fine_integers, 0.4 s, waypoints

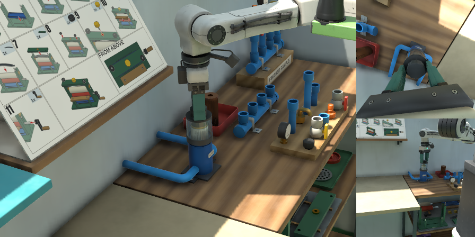R 841 9 180, 0 0 -100, -62 78 0, 53. Base. Camera 85 1080 849, 54 -70 -47, -81 -59 -5
84149,943,18039,10298,-29650,36,5331,0,0,0

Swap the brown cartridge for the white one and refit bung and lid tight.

84105,968,18053,23053,-21325,36,5330,19,-4,-1
